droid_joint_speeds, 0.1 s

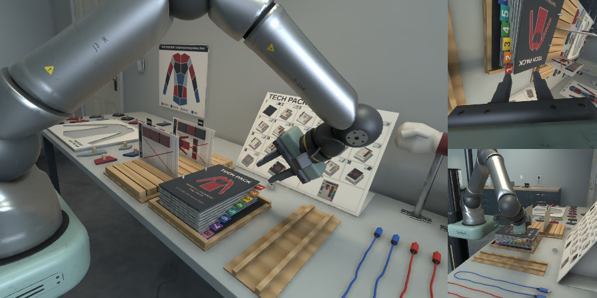R joints 32 42 -13 87 42 91 -73, 493 -217 118, 4 74 -67, -25 65 71, 38. Torso joints 502. Camera 12 -493 349, 71 62 -33, 68 -73 8

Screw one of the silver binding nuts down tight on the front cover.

[-0.74, -0.06, -0.10, -0.19, -0.71, -0.85, -0.01, 0.63, 0.000]
